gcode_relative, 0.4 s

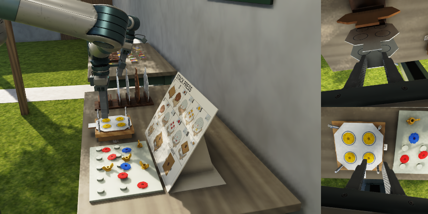R 459 17 116, 0 0 -100, -12 -99 0, 40. L 552 397 177, -30 0 -95, 0 -100 0, 40. Base. Camera 451 -1146 596, 19 91 -37, 98 -21 -2

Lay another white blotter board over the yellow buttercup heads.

T1 G91 G1 X4.1 Y-68.5 Z31.5 A0.2 B-0.2 C2.6 S39.7
T2 G91 G1 X-0.9 Y-18.4 Z28.2 A0.1 B-0.8 C0.0 S32.5
